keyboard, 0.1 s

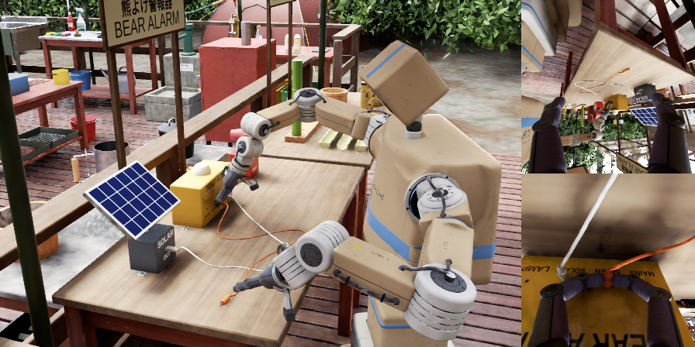R -146 762 1729, -45 88 14, -30 -1 -95, 6, tips 0 -12 130, 0 11 130. L 18 650 1052, -18 63 76, -97 0 -23, 126, tips 0 75 146, 0 -74 147. Base. Camera 811, 0 35 93, 100 1 0

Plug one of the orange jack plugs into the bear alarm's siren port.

R> a1 x6
